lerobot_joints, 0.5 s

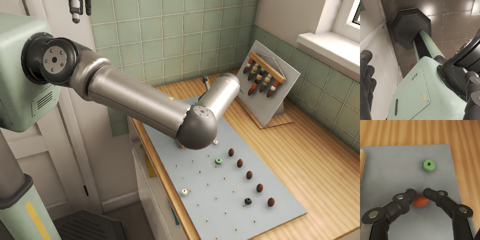R joints -37 74 28 101 -47 15 136, 497 -471 57, 55 45 -70, 69 -72 7, 8, tips 0 -14 145, 23 102 129, 0 12 147, -23 103 129. L joints 162 -11 -95 82 -65 85 -127, 226 -169 481, -22 3 -98, -82 -55 17, 126, tips 0 76 145, 23 -74 147, 0 -74 147, -23 -74 147. Torso joints 754. Camera -411 -705 728, 73 27 -63, 35 -94 1
{"right_j1.pos": -37.2, "right_j2.pos": 74.2, "right_j3.pos": 28.2, "right_j4.pos": 100.7, "right_j5.pos": -47.2, "right_j6.pos": 14.7, "right_j7.pos": 135.8, "right_grip.pos": 6, "right_thumb_x.pos": 0.0, "right_thumb_y.pos": -13.8, "right_thumb_z.pos": 145.1, "right_index_x.pos": 23.0, "right_index_y.pos": 102.4, "right_index_z.pos": 128.9, "right_middle_x.pos": 0.0, "right_middle_y.pos": 11.8, "right_middle_z.pos": 146.7, "right_ring_x.pos": -23.0, "right_ring_y.pos": 102.6, "right_ring_z.pos": 129.1, "left_j1.pos": 161.9, "left_j2.pos": -11.5, "left_j3.pos": -95.0, "left_j4.pos": 81.9, "left_j5.pos": -65.2, "left_j6.pos": 84.7, "left_j7.pos": -126.8, "left_grip.pos": 100, "left_thumb_x.pos": 0.0, "left_thumb_y.pos": 75.7, "left_thumb_z.pos": 144.9, "left_index_x.pos": 23.0, "left_index_y.pos": -74.1, "left_index_z.pos": 146.5, "left_middle_x.pos": 0.0, "left_middle_y.pos": -74.1, "left_middle_z.pos": 146.5, "left_ring_x.pos": -23.0, "left_ring_y.pos": -74.1, "left_ring_z.pos": 146.5, "t1.pos": 753.5}

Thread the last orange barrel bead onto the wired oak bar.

{"right_j1.pos": -36.7, "right_j2.pos": 67.3, "right_j3.pos": 26.1, "right_j4.pos": 102.0, "right_j5.pos": -42.0, "right_j6.pos": 9.8, "right_j7.pos": 135.7, "right_grip.pos": 7, "right_thumb_x.pos": 0.0, "right_thumb_y.pos": -13.8, "right_thumb_z.pos": 144.8, "right_index_x.pos": 23.0, "right_index_y.pos": 102.4, "right_index_z.pos": 128.9, "right_middle_x.pos": 0.0, "right_middle_y.pos": 11.4, "right_middle_z.pos": 147.1, "right_ring_x.pos": -23.0, "right_ring_y.pos": 102.6, "right_ring_z.pos": 129.1, "left_j1.pos": 161.6, "left_j2.pos": -11.5, "left_j3.pos": -94.9, "left_j4.pos": 81.9, "left_j5.pos": -65.3, "left_j6.pos": 84.4, "left_j7.pos": -126.7, "left_grip.pos": 100, "left_thumb_x.pos": 0.0, "left_thumb_y.pos": 75.7, "left_thumb_z.pos": 144.9, "left_index_x.pos": 23.0, "left_index_y.pos": -74.1, "left_index_z.pos": 146.5, "left_middle_x.pos": 0.0, "left_middle_y.pos": -74.1, "left_middle_z.pos": 146.5, "left_ring_x.pos": -23.0, "left_ring_y.pos": -74.1, "left_ring_z.pos": 146.5, "t1.pos": 754.9}
